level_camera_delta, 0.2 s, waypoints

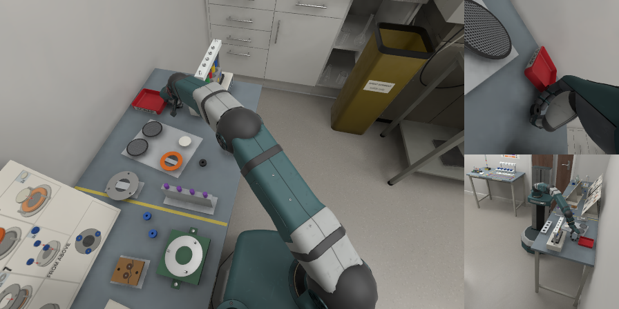R -238 664 669, 18 93 32, -86 -1 51, 20, tips 15 28 124, 24 64 126, 7 62 125. Base. Camera 1462, 0 85 53, 100 0 0

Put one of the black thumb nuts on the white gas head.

R501503500500500499485t501513496i499493498m500493498 B500500500
